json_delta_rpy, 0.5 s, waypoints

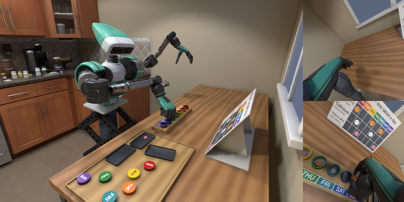R 493 -99 52, -12 2 -99, 97 -22 -12, 6, tips 18 31 106, 18 61 108, 6 43 69, -10 41 62, -22 40 56. L 430 421 309, 1 0 -100, -91 -42 -1, 96, tips 15 12 123, 21 -106 124, 4 -106 125, -13 -107 122, -28 -104 102. Base. Camera 776 -893 464, -41 85 -34, 90 43 0

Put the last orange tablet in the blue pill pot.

{"right": {"position": {"x": 2.4, "y": 9.7, "z": -5.0}, "rotation": {"roll": 0.1, "pitch": 0.1, "yaw": 0.1}, "grip": 0.04, "thumb": {"thumb_x": -0.2, "thumb_y": 0.5, "thumb_z": -0.6}, "index": {"index_x": 0.2, "index_y": -3.0, "index_z": -1.3}, "middle": {"middle_x": -0.1, "middle_y": 0.0, "middle_z": 0.8}, "ring": {"ring_x": -0.1, "ring_y": -0.3, "ring_z": 0.0}, "little": {"little_x": 0.3, "little_y": -0.5, "little_z": 0.3}}, "left": {"position": {"x": 0.1, "y": -0.2, "z": -0.1}}}
